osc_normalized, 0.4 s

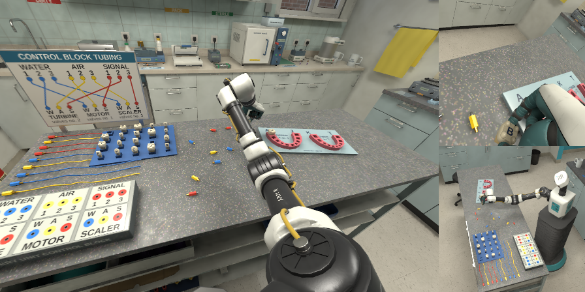R 465 -670 981, 9 -1 -100, -12 -99 0, 12, tips 15 28 124, 15 66 125, 7 45 63, -10 42 56, -22 42 51. Base. Head -46 35. Camera 99 -69 1385, 51 -58 -63, -71 -70 6

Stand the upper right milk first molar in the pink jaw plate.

[-0.443, -0.318, -0.028, 0.005, -0.008, -0.360, 1.00, 0.000, 0.000, 0.000, 0.000, 0.000, 0.000, 0.000, 0.000, 0.000, 0.000, 0.000, 0.000, 0.000, 0.000, 0.000, 0.000, 0.000, 0.000, 0.000, 0.000]
